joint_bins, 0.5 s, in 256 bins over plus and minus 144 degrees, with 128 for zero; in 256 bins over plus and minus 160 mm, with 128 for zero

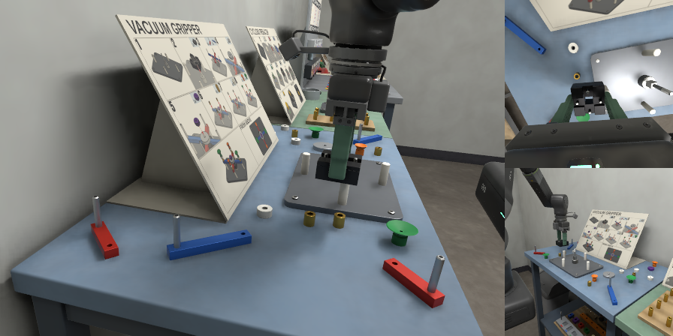R joints -38 34 97 0 48 39, 446 220 92, 0 0 -100, -2 -100 0, 56. Torso joints 469. Camera 426 703 257, 27 -89 -36, -95 -31 5

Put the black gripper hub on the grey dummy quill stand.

138 122 132 128 130 115 108 128
